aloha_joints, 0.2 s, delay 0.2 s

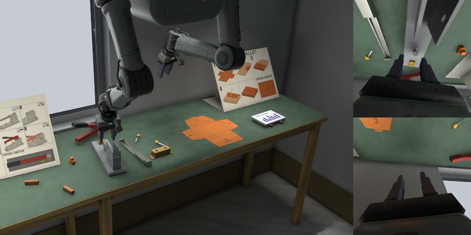R joints -27 -5 -11 122 40 -70 -45, 337 -220 267, 37 -3 -93, -16 98 -9, 42. L joints -33 1 -14 95 8 -44 -10, 233 157 84, 29 -7 -95, 25 97 1, 44. Torso joints 678. Base. Camera -1145 941 970, 68 -58 -45, -63 -77 4
[-0.584, 0.022, -0.238, 1.653, 0.139, -0.768, -0.175, 0.46, -0.478, -0.092, -0.187, 2.129, 0.698, -1.214, -0.791, 0.45, 0.678, 0.000, 0.000, 0.000]

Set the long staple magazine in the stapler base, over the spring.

[-0.636, -0.078, -0.396, 1.598, 0.420, -0.688, -0.204, 0.46, -0.477, -0.091, -0.190, 2.128, 0.701, -1.213, -0.791, 0.46, 0.678, 0.000, 0.000, 0.000]
